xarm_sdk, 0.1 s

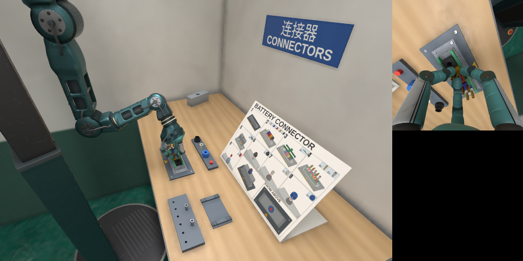R 292 -192 863, 0 2 -100, -11 99 2, 12, tips 0 -14 152, 12 7 152, -13 7 152. Base. Camera -83 -735 1432, 56 60 -56, 72 -69 -2
arm.set_servo_cartesian([291.6, -192.4, 862.5, 178.8, 0.3, -173.5])
arm.set_gripper_position(69)
arm.move_thumb(0.0, -13.7, 152.3)
arm.move_index(12.3, 7.1, 152.2)
arm.move_middle(-12.9, 7.4, 152.0)
base.move(0.0, 0.0, 0.0)

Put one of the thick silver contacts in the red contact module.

arm.set_servo_cartesian([291.6, -192.5, 870.5, 178.8, 0.3, -173.5])
arm.set_gripper_position(74)
arm.move_thumb(0.0, -14.2, 152.3)
arm.move_index(12.3, 6.9, 152.3)
arm.move_middle(-13.2, 7.5, 152.0)
base.move(-0.1, 0.0, 0.0)
